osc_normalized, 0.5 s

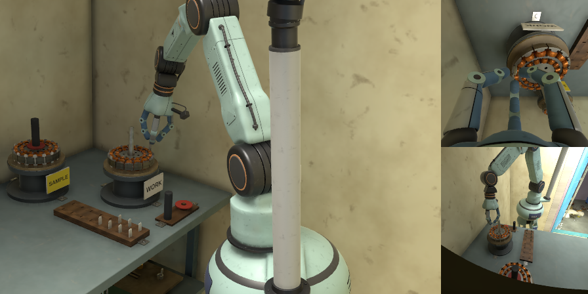R 303 -457 181, 17 -6 -98, 81 57 10, 19, tips 0 -18 146, 15 8 146, -15 9 147. Base. Camera 6 1157 806, 5 -93 -37, -99 -8 7

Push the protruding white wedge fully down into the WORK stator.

[-0.051, 0.010, -0.033, -0.063, -0.131, 0.380, 0.73, 0.000, 0.000, 0.000, 0.000, 0.000, 0.000, 0.000, 0.000, 0.000, 0.000, 0.000, 0.000]
